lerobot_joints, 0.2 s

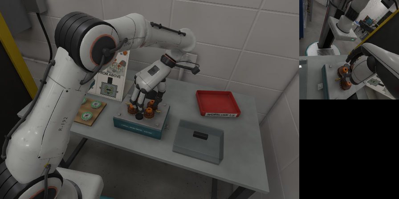R joints 30 34 81 -36 132 149, 479 -216 141, -4 5 -100, -66 75 6, 48, tips 21 32 177, 34 101 178, 9 101 178, -14 57 94, -30 56 84. Torso joints 483. Base. Camera -69 -294 699, 72 10 -68, 18 -98 4
{"j1.pos": 30.4, "j2.pos": 33.6, "j3.pos": 80.7, "j4.pos": -36.3, "j5.pos": 132.1, "j6.pos": 148.6, "grip.pos": 35, "thumb_x.pos": 20.9, "thumb_y.pos": 31.9, "thumb_z.pos": 176.7, "index_x.pos": 33.5, "index_y.pos": 100.9, "index_z.pos": 178.1, "middle_x.pos": 8.9, "middle_y.pos": 101.1, "middle_z.pos": 178.0, "ring_x.pos": -13.9, "ring_y.pos": 57.1, "ring_z.pos": 93.9, "little_x.pos": -30.0, "little_y.pos": 55.6, "little_z.pos": 84.4, "t1.pos": 483.5, "forward.pos": 0.0, "left.pos": 0.0, "turn_left.pos": 0.0}

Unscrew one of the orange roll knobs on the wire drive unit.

{"j1.pos": 30.6, "j2.pos": 34.7, "j3.pos": 80.8, "j4.pos": -35.0, "j5.pos": 129.9, "j6.pos": 149.6, "grip.pos": 30, "thumb_x.pos": 20.9, "thumb_y.pos": 36.3, "thumb_z.pos": 176.7, "index_x.pos": 33.5, "index_y.pos": 96.0, "index_z.pos": 178.1, "middle_x.pos": 8.9, "middle_y.pos": 96.2, "middle_z.pos": 178.0, "ring_x.pos": -13.9, "ring_y.pos": 57.1, "ring_z.pos": 94.0, "little_x.pos": -29.6, "little_y.pos": 55.6, "little_z.pos": 84.4, "t1.pos": 483.5, "forward.pos": 0.0, "left.pos": 0.2, "turn_left.pos": 0.0}
